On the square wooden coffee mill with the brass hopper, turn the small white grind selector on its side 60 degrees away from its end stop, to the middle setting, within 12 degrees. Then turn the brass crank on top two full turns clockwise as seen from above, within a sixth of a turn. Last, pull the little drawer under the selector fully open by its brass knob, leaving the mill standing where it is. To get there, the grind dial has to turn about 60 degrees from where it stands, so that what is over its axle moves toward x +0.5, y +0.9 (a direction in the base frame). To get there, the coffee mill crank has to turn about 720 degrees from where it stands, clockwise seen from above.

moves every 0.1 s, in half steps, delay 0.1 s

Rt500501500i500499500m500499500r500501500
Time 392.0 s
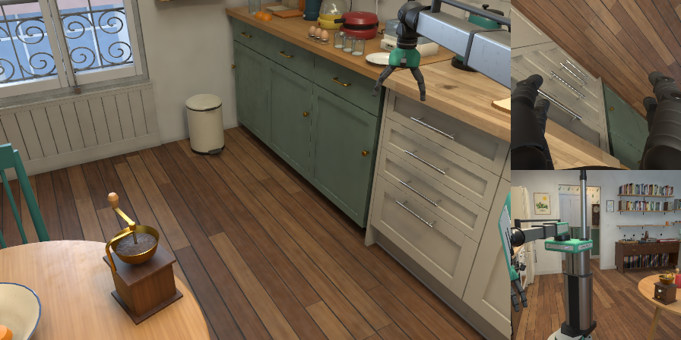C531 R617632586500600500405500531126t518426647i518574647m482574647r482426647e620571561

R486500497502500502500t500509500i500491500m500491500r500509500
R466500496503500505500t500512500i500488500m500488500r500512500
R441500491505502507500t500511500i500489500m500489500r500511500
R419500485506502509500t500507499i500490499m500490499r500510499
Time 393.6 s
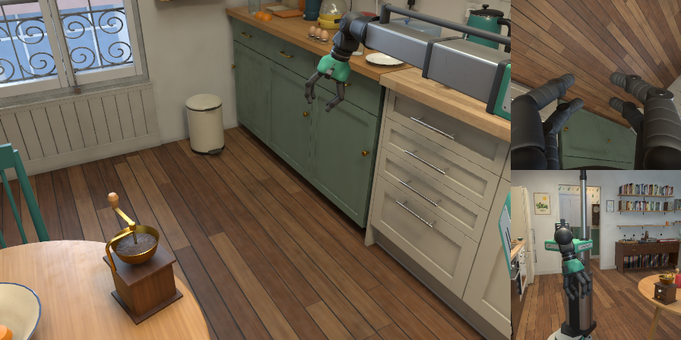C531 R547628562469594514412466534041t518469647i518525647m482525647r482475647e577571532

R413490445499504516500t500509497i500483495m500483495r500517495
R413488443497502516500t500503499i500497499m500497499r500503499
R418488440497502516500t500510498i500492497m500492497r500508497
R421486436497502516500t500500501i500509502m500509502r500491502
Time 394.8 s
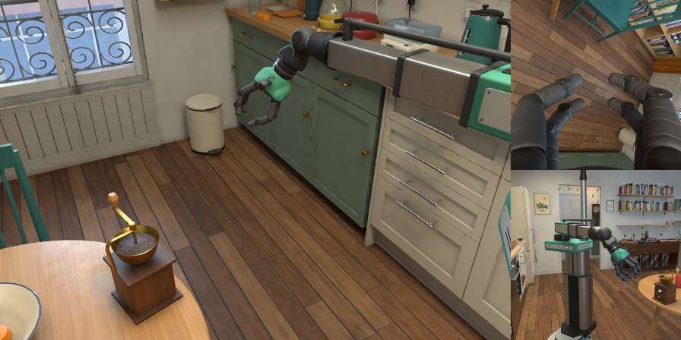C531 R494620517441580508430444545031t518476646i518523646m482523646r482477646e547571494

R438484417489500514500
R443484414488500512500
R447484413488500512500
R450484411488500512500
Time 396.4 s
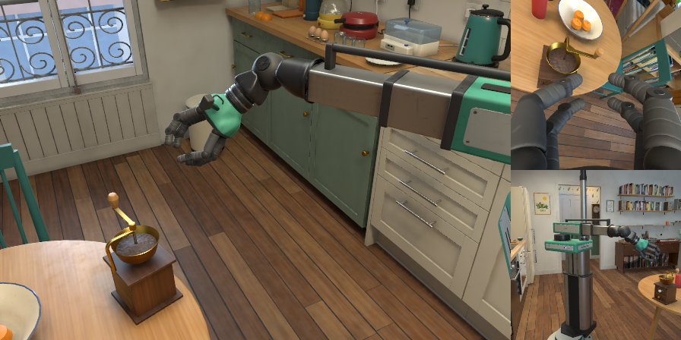C531 R462609451423562484444447564031t518476646i518523646m482523646r482477646e529571447

hold
R500504500
R500514500e500514502
R500524500e500524502
R500532500e500534502
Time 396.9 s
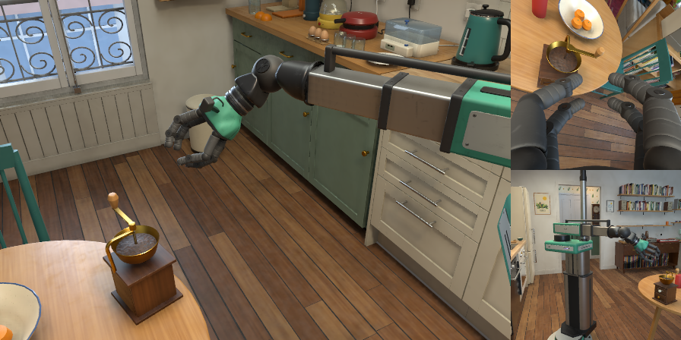C531 R462611451423562484444447564031t518476646i518523646m482523646r482477646e529572447

R500540500e498538502
R500550500e496542501
R500556500e494544501
R500554500e496544501
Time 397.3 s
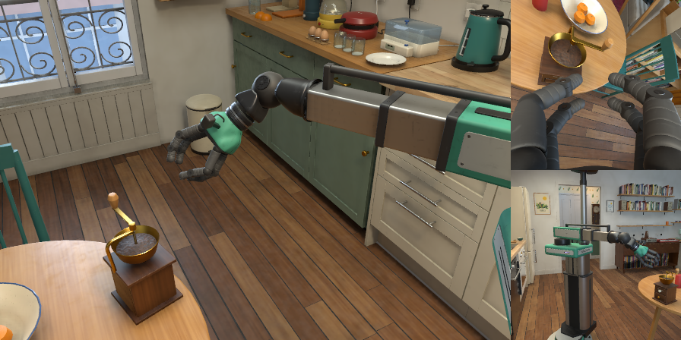C531 R462620452424563484444448564031t518476646i518523646m482523646r482477646e529580447

R500552500e496542501
R500548500e498542502
R500550500e498542502
R500550500e498542502
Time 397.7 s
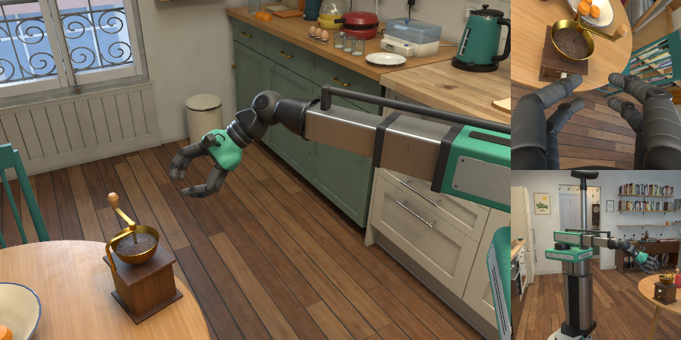C531 R462631451424563484443448564031t518476646i518523646m482523646r482477646e528590447

R500550500e498542502
R500550500e498542502
R500550500e498544502
R500548500e498542502
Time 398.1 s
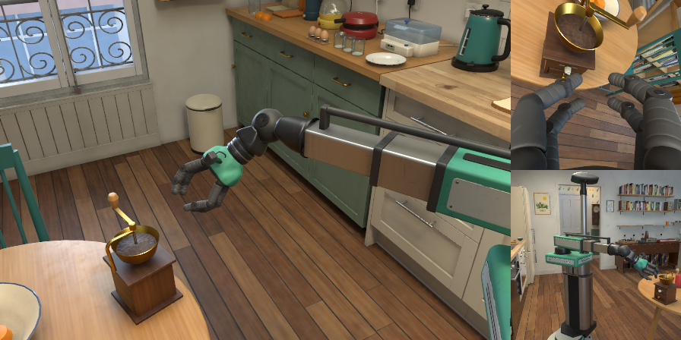C531 R462641451424563484443448564031t518476646i518523646m482523646r482477646e528600447

R500548500e500542502
R500552500e497542504
R500550500e497542504
R500550500e498542502
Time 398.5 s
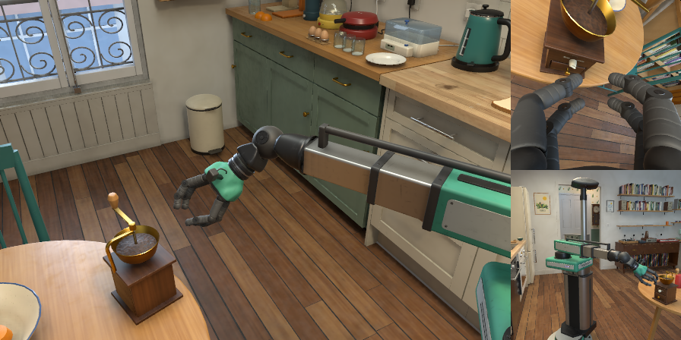C531 R462651451424563484443448564031t518476646i518523646m482523646r482477646e528610447

R500550500e498542502
R500548500e500542502
R500548500e500542502
R500548500e500544502
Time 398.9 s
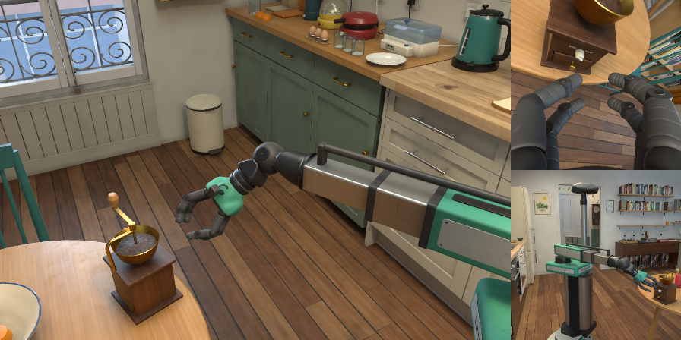C531 R462661451424563484443448564031t518476646i518523646m482523646r482477646e528620447

R500548500e498542502
R500544500e502542502
R500534500e504540503
R500524500e502528502
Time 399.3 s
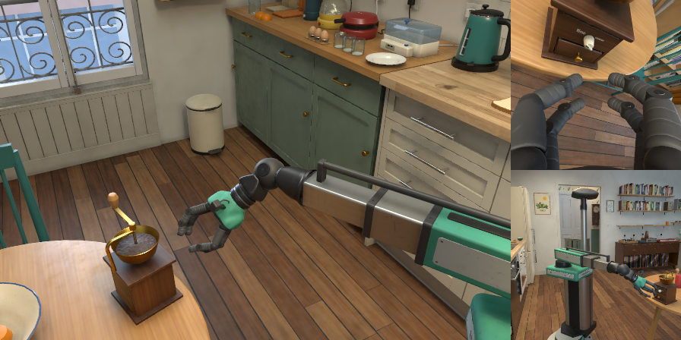C531 R462670451424562484444448564031t518476646i518523646m482523646r482477646e529630447

R500512500e500514502
hold
hold
R490500490498500500500
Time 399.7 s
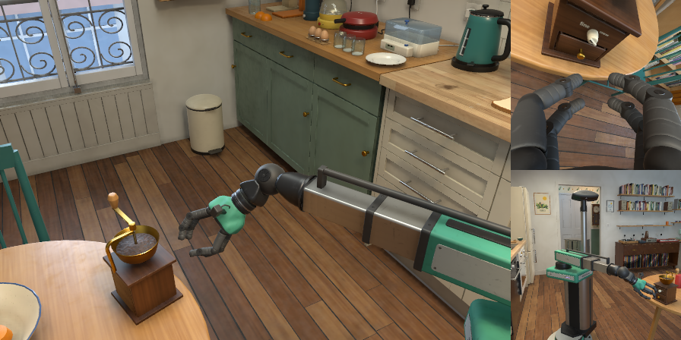C531 R462672452423562484444447564031t518476646i518523646m482523646r482477646e529634447

R478500477498498500500
R471500470
R469500470
R469500472
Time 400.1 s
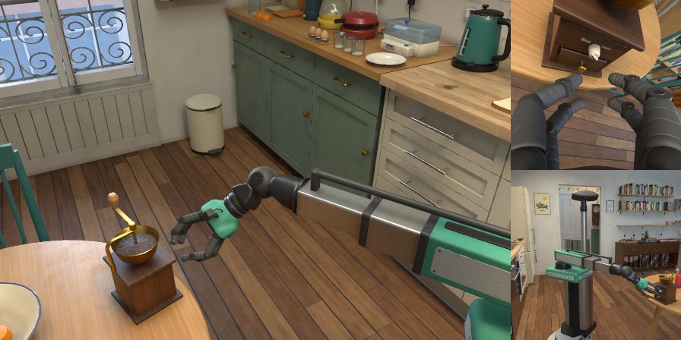C531 R457672446423562482443448564031t518476646i518523646m482523646r482477646e525634444

R474500477
R481500482
R488500488
R495500495
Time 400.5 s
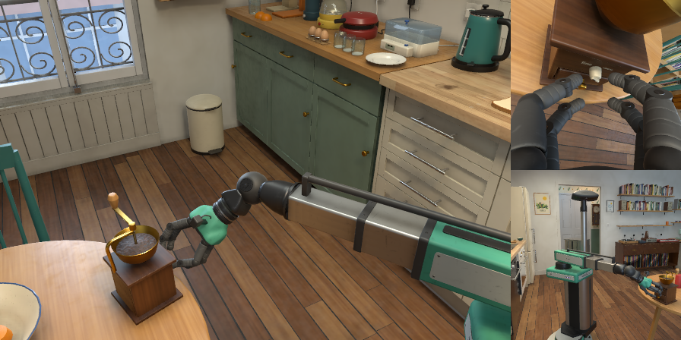C531 R451672442423562482443448564031t518476646i518523646m482523646r482477646e520634439

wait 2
Rt500503500i500496500m500496500r500504500
Rt500511500i500489500m500489500r500511500
Ri500488500m500488500r500511500
Rt500501500i500497499m500497499r500503499
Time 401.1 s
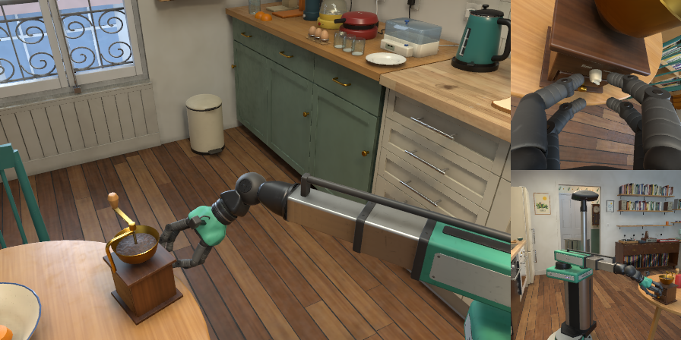C531 R451672441423562482443448564023t518480646i518520647m482520647r482480647e519634439

Rt500505498i500490496m500490496r500510496
Rt500511496i500483493m500484493r500516493
Rt500515494i500479491m500480491r500520491
R500500500m500486494r500514494
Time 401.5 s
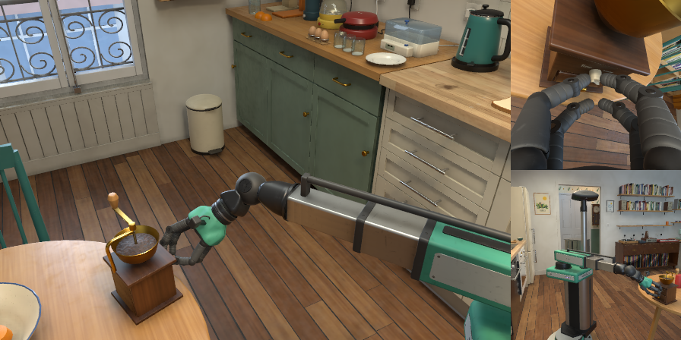C531 R451672441423562482443448564009t518487645i518512645m482507643r482493643e519634439

hold
hold
R500502500490498498500
R500502502481494494500
R500504502474494489500
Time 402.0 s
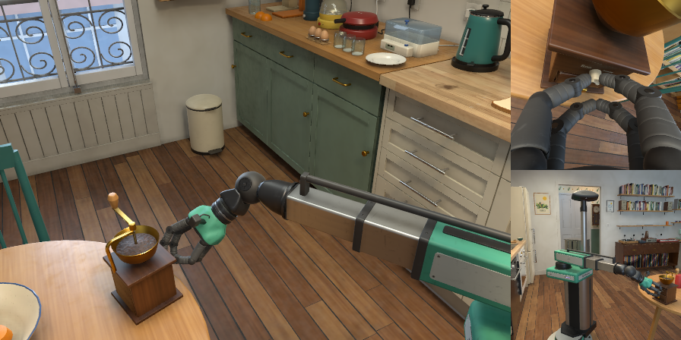C531 R451672441424562478442452566008t518488645i518512645m482505643r482494643e519634440

R500502500470496486500
R500502500468496484500
R500502500469496480500
R500502500470498478500
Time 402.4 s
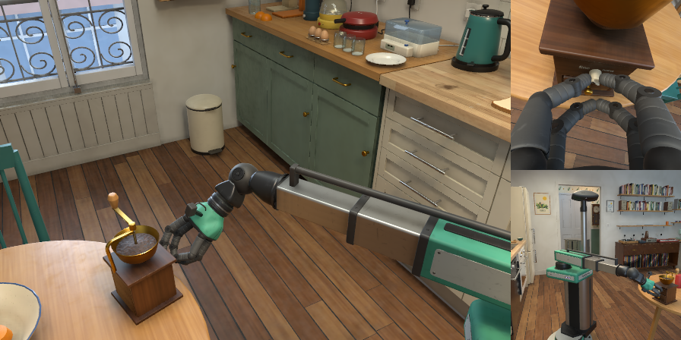C531 R451673441432562462436474572008t518488645i518512645m482505643r482494643e515635449

R500502500470498478500
R500502500472498478500
R500502498472500476500
R500500498474500475500
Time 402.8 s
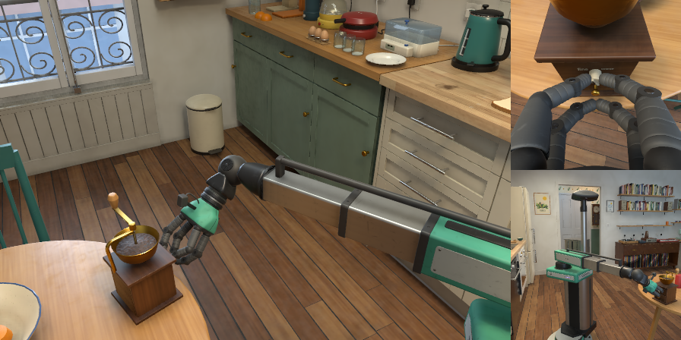C531 R451673440443563447433502575007t518488645i518512645m482505643r482494643e508634458

R500500500475498473500
R500500500477498471500
R500498500479498472500
R500498500481496470500
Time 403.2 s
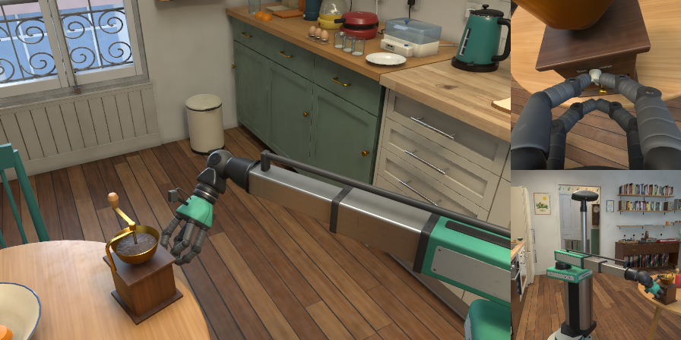C531 R452673440457562435436530571008t519488645i518512645m482505643r482494643e500634465

R500498500483494470500
R500498500486494475500
R500498500491496482500
R500498498496498489500
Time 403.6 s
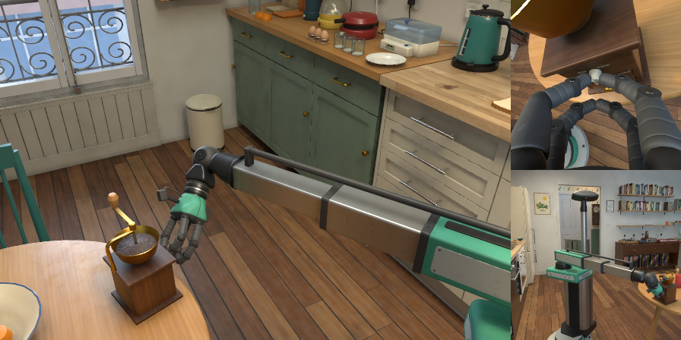C531 R452672440472562426442550564007t519488645i518512645m482505643r482494643e491634470

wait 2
R502500500t500509497i500485494m500491496r500510496
Rt500503499i500495498m500497499r500503499
R504500501t500499500i500501500m500501500r500499500
R506500503t500498500i500502500m500502500r500498500
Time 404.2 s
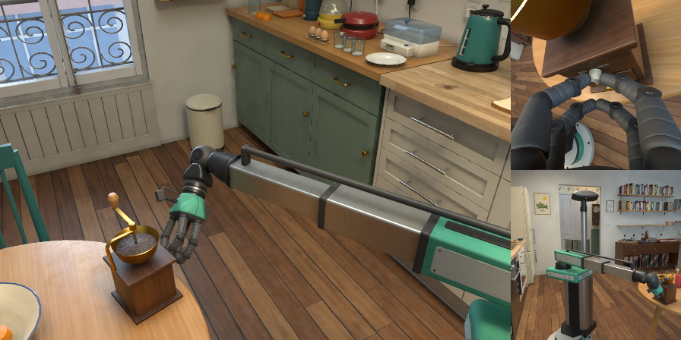C531 R452672440474561426443553563009t519487646i518513646m482506644r482494644e489634471

R514500511t500497500i500502500m500503500r500497500
R523500521t500496500i500503500m500504500r500496500
R531498530t500491500i500509500m500513501r500488501
R534498533m500513502r500487502
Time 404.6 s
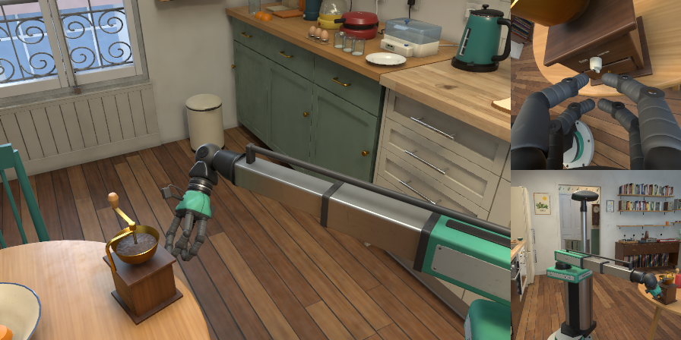C531 R456672443474562426443553563017t519483646i518516646m482510644r482490644e492634473

R532500526t500494500i500507500m500511502r500489502
R525500521t500498501i500504501m500506502r500493502
R512500510t500499501m500504501
hold
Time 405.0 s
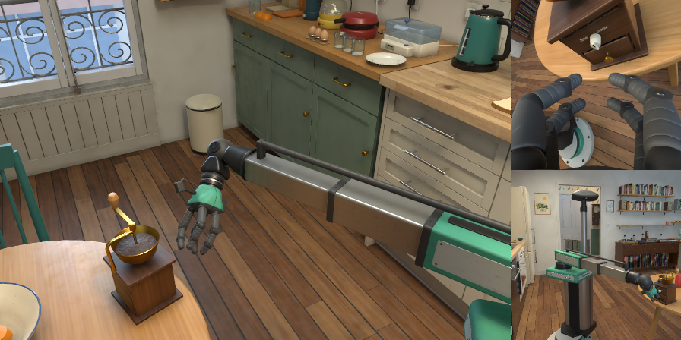C531 R462672449474561426443553563032t519476646i518524646m482523646r482477646e498634479

R500500500
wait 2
Rt500510502i500497502m500497502r500502502
Rt500527501i500496506m500494506r500503506
Rt500546494i500489507m500489508r500511507
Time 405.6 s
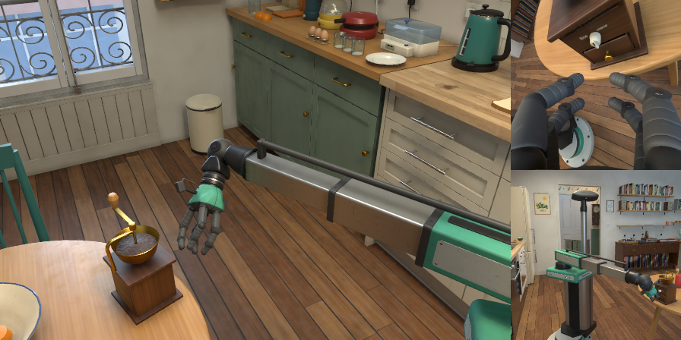C531 R463672449474562426443553563026t519482648i518524648m482524648r482476648e498634479

Rt500552483i500489506m500486506r500512506
Rt500538483i500487503m500489503r500512503
Rt500524486i500485500
Rt500512491i500486499r500504500
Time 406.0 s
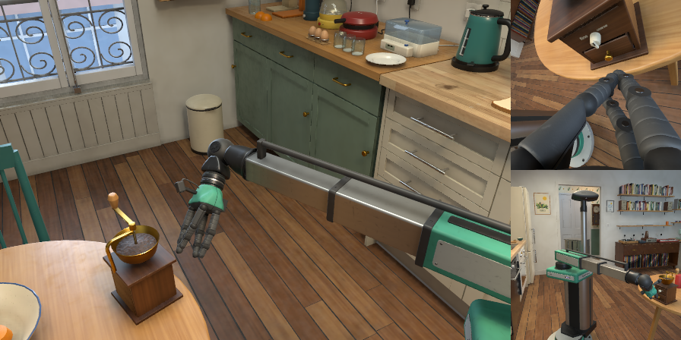C531 R463672449474562426443553563000t519522644i518531658m482512656r482487656e498634479

Rt498506495i500477495m500495496r500504496
Rt492497499i500474483m500494485r500507485
Rt486487500i500476465m500498466r500504467
Rt486481501i500486456m500502459r500496459
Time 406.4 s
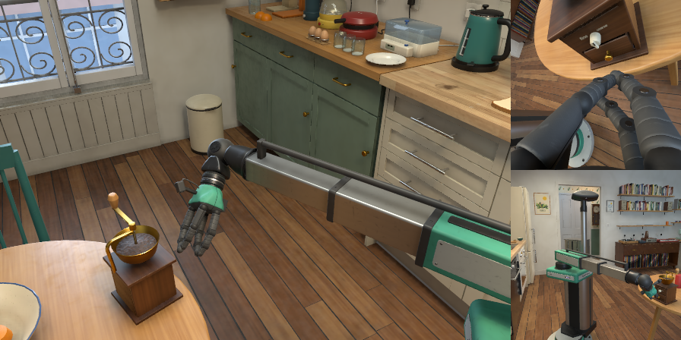C531 R463672449474562426443553563000t515518645i518525653m482506648r482494647e498634479

Rt490482501i500490465m500504467r500495467
Rt496492500m500505483r500497485
Rt497496500i500504497m500504497r500497497
Rt498499500i500501496m500502498r500498498
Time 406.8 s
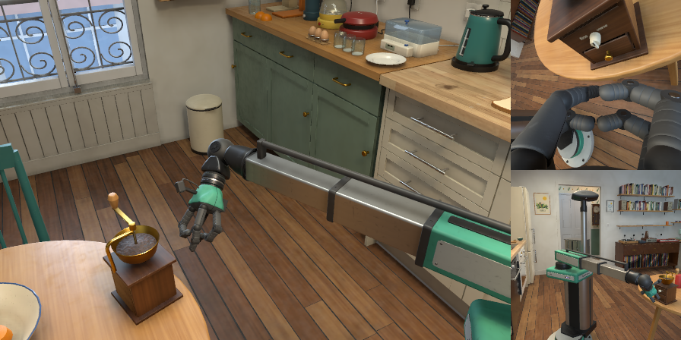C531 R463672449474562426443553563000t501500646i518512613m482510610r482490611e498634479

R500498500i500500496
R500494500t500502500i500499496
R500484500t500501500r500500499e500484500
R500472500t500499501e500472500
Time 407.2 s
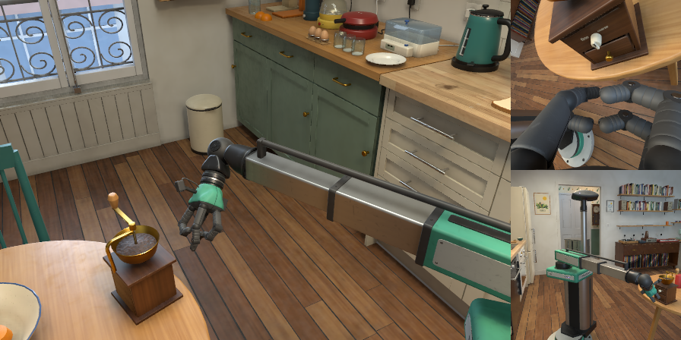C531 R463671449474562426443552564000t500500646i518512609m482511608r482489609e498634479

R500460500t500501500i500499499e500462502
R500450500e499458504
R500442500t500501500i500499500e501456506
R500446500e501458504
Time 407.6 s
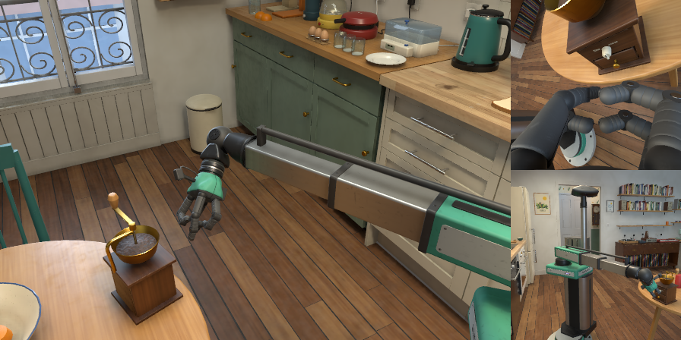C531 R463662449474561425443553563000t500501646i518511608m482511608r482489608e498626479

R500448500e500458502
R500450500e500458502
R500452500e500458502
R500450500e500458502
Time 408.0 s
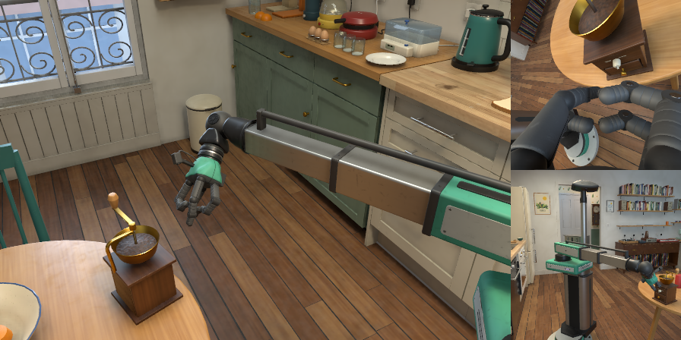C531 R463652449473560425443553563000t500500646i518511608m482511608r482489608e498616480

R500450500e500458502
R500450500e500458502
R500450500e500458502
R500452500e500458502
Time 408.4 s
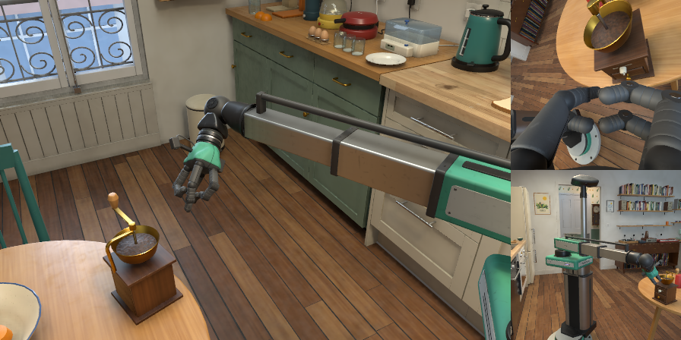C531 R463642449473560425443553563000t500500646i518511608m482511608r482489608e498606480

R500452500e500458502
R500450500e500458502
R500452500e500456500
R500460500e498458498
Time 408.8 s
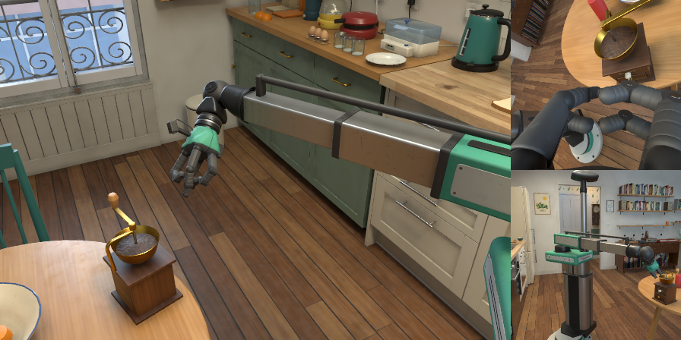C531 R463632449473560425443553563000t500500646i518511608m482511608r482489608e498596480

R500470500e499466496
R500484500e498482500
hold
hold
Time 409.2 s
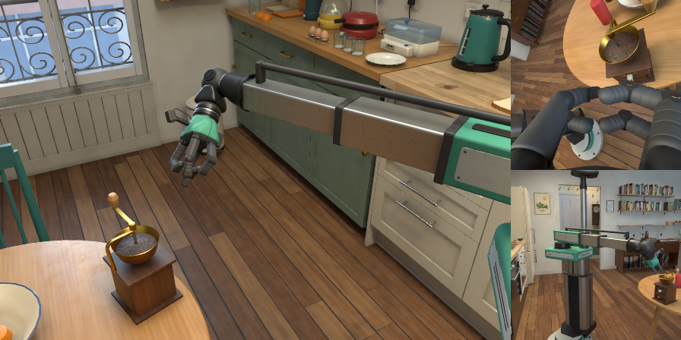C531 R463626449474562426443552564000t500500646i518511608m482511608r482489608e498588479

hold
hold
R492494499495508503500
R485486495493518507500
R477482494492526509500
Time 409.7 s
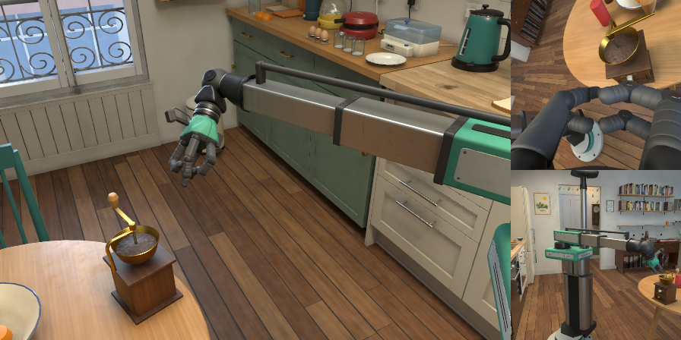C531 R462626449471560426444553564000t500500646i518511608m482511608r482489608e499589479

R469478490494532511500
R462478487493534513500
R456480486495536513500
R448484484498536512500
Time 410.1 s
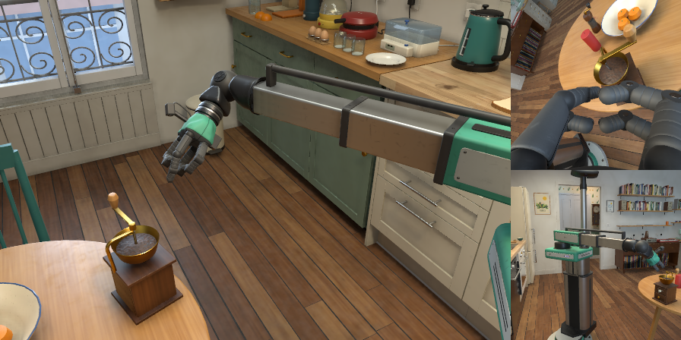C531 R455621447451553431455553573000t500500646i518511608m482511608r482489608e504589474

R441486481502536511500
R433492479504536509500
R427496476505538507500
R421502477507538503500
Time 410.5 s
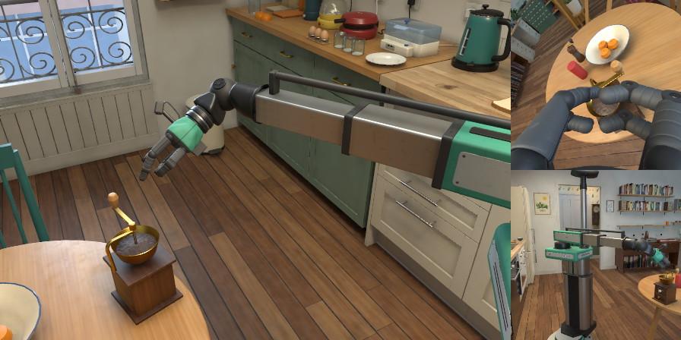C531 R441619443430549448473549583000t500500646i518511608m482511608r482489608e504588461

R421510475510536500500
R437524480512528490500
R456538487512520482500
R476540496510510480500
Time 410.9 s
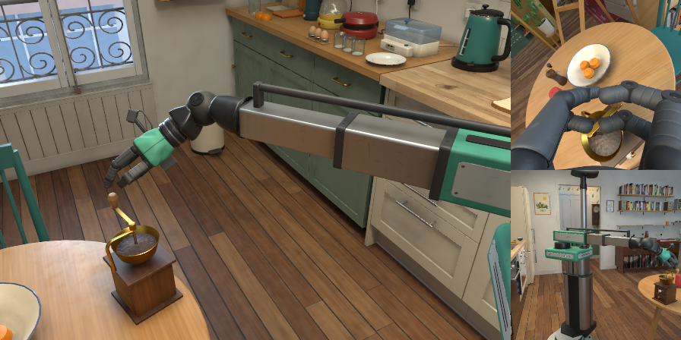C531 R425621439421553471496543590000t500500646i518511608m482511608r482489608e495589445

R492536499508504479500
R500528500505502483500
R498520500504500489500
R500512500
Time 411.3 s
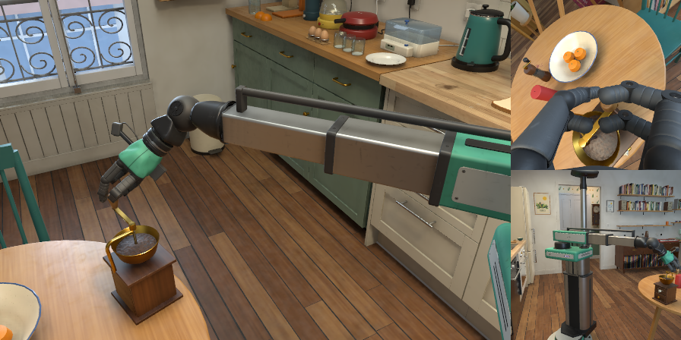C531 R422629439428566478506538592000t500500646i518511608m482511608r482489608e488589441

R500506500500500498500
hold
hold
R513498515
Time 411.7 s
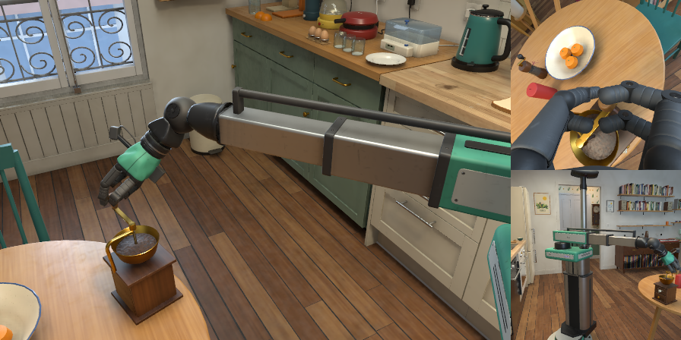C531 R421631439430568478507537593000t500500646i518511608m482511608r482489608e487589440

R527498530
R546500537
R560500536
R572500526
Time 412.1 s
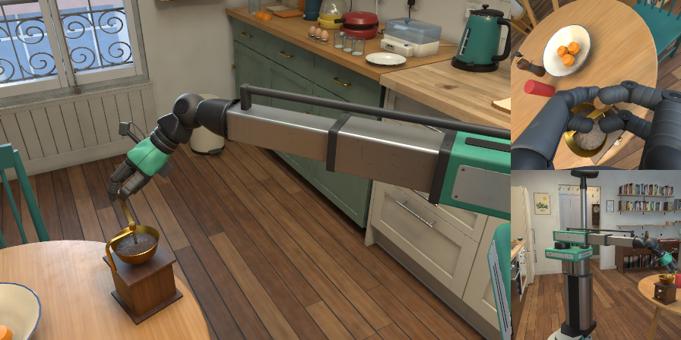C531 R427631444430568479507537593000t500499647i518511608m482511608r482489608e492589445

R580500509
R581500491t500502499
R574502473
R565502455
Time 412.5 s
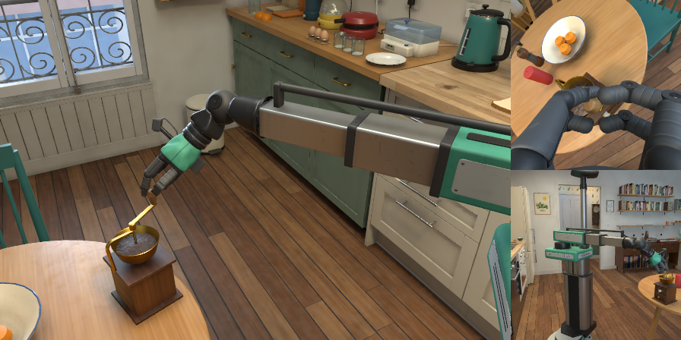C531 R444631446430568478507537593000t500499647i518511608m482511608r482489608e508589446

R556500443t500501500
R539500432
R521502423
R501502419
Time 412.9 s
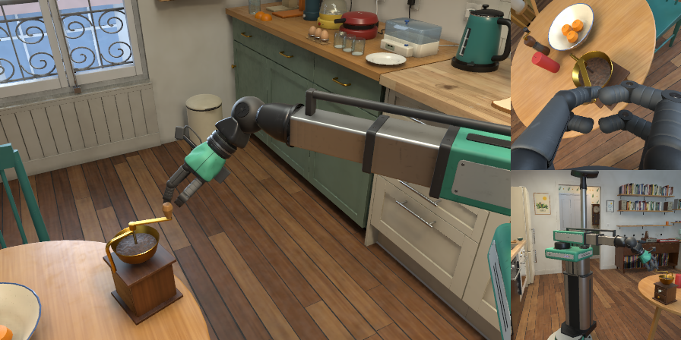C531 R456631434430568479507537593000t501502646i518511608m482511608r482489608e520589435

R484500422t499498501
R467500429t499497501
R451500436t499496501
R436500449t499495501
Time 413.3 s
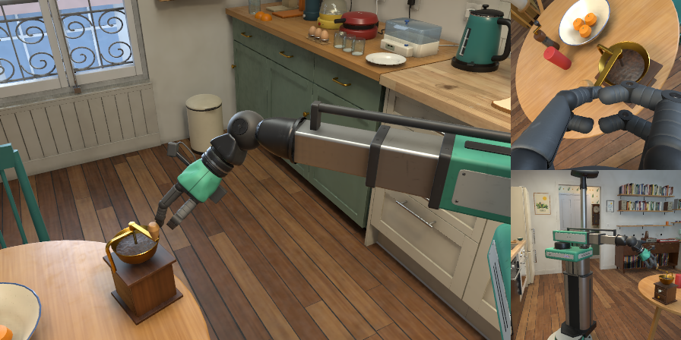C531 R453631417430568479508536593000t500503646i518511608m482511608r482489608e519589420

R427500466t499495502
R421500485
R420500503t500494503
R423500522t500496502
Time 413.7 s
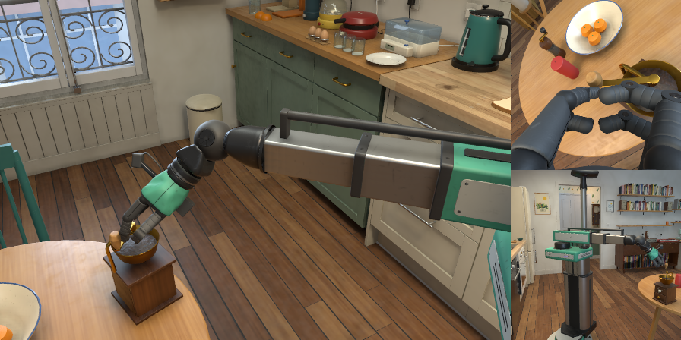C531 R438631409430568479507536593000t499500647i518511608m482511608r482489608e504589414

R429500540t501497501
R443500554t501500500
R457500567t501502499
R473500576t501504498
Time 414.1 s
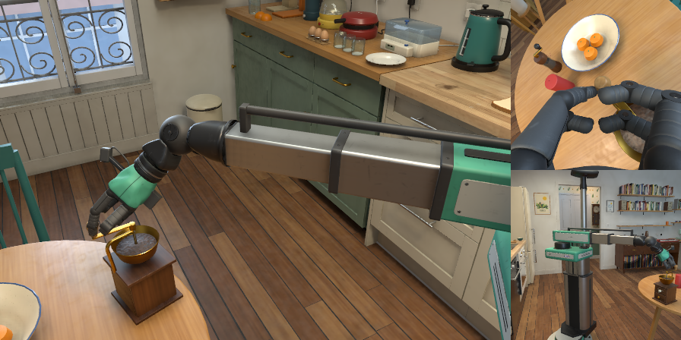C531 R423631417430568478507537593001t499494649i518511608m482511608r482489608e489589421

R489500579t501506498
R509500579t501506498
R529500575t501506498
R547500566t501505498
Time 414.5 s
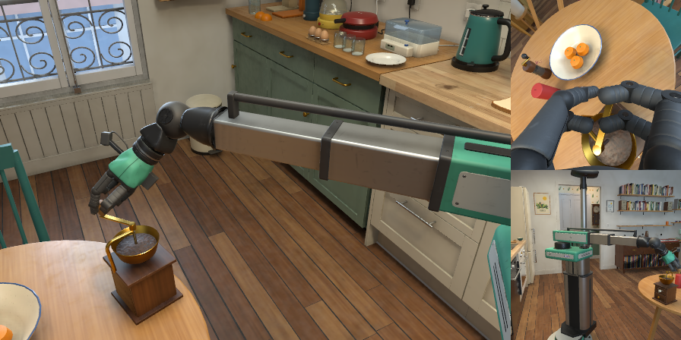C531 R420631434430568478507537593000t500498648i518511608m482511608r482489608e485589437

R559500556t501505498
R570500538
R577500523
R579500501t499502499
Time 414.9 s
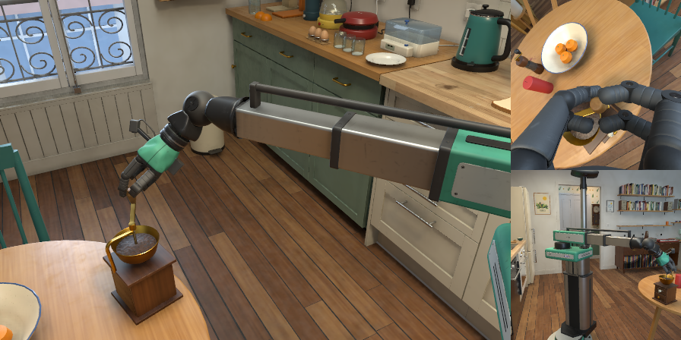C531 R432631446430568478507537593000t501501646i518511608m482511608r482489608e497589447

R578502484t499501499
R571502467t499500499
R562500451
R549500436t499498500
